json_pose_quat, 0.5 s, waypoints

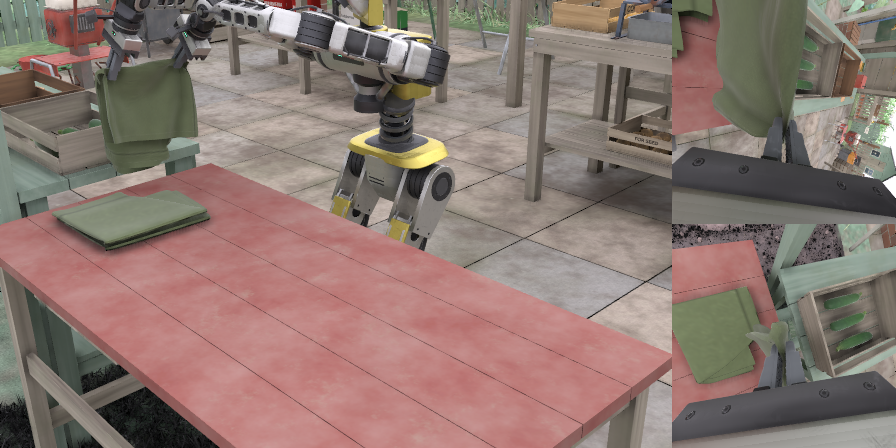R 620 -308 1138, 25 -35 -90, -9 -94 34, 7. L 430 -310 1136, 13 -69 -71, -11 -72 68, 7. Base. Camera 1533 1592 1609, -60 -70 -40, -75 66 -3
{"right": {"position": [0.620, -0.308, 1.138], "rotation": [0.177, 0.975, -0.020, 0.133], "gripper": 0.007}, "left": {"position": [0.430, -0.310, 1.136], "rotation": [0.371, 0.925, -0.029, 0.080], "gripper": 0.007}, "base": [0.000, 0.000, 0.000]}

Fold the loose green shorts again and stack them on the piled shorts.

{"right": {"position": [0.621, -0.308, 1.138], "rotation": [0.178, 0.975, -0.019, 0.134], "gripper": 0.005}, "left": {"position": [0.431, -0.310, 1.136], "rotation": [0.372, 0.924, -0.029, 0.080], "gripper": 0.006}, "base": [0.013, 0.000, 0.000]}
